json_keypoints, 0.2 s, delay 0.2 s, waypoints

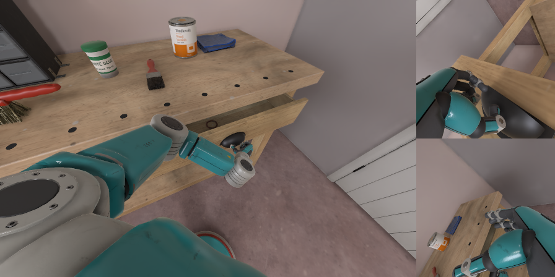R 333 -160 1202, 30 95 7, 91 -26 -31, 63, tips 10 -8 81, 14 69 82, 3 70 83, -8 70 80, -19 69 68. L 409 104 835, 60 75 -29, -67 67 32, 11, tips 11 -16 72, 11 -45 73, 4 -29 49, -6 -26 44, -14 -26 39. Camera 103 38 1247, 53 33 -78, 53 -85 0
{"right": {"points": [297.5, -274.2, 1193.6, 294.9, -149.0, 1214.9, 371.0, -170.7, 1188.7], "thumb": [9.8, -7.6, 81.3], "index": [13.9, 69.4, 82.1], "middle": [2.6, 69.8, 82.7], "ring": [-8.3, 70.1, 80.3], "little": [-18.6, 68.6, 67.6]}, "left": {"points": [337.3, 14.5, 870.5, 398.5, 114.5, 840.6, 419.6, 93.5, 830.4], "thumb": [11.1, -15.9, 71.7], "index": [11.3, -45.5, 73.0], "middle": [4.3, -29.0, 49.3], "ring": [-6.3, -26.2, 43.8], "little": [-14.4, -25.6, 39.1]}}

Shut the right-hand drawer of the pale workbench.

{"right": {"points": [297.6, -274.0, 1193.4, 294.9, -148.8, 1214.7, 371.1, -170.5, 1188.6]}, "left": {"points": [383.7, 84.5, 871.8, 445.1, 184.2, 841.1, 466.1, 163.1, 830.7], "thumb": [10.3, -15.2, 73.2], "middle": [4.3, -29.0, 49.0], "ring": [-6.3, -26.0, 43.3], "little": [-14.2, -25.4, 38.7]}}
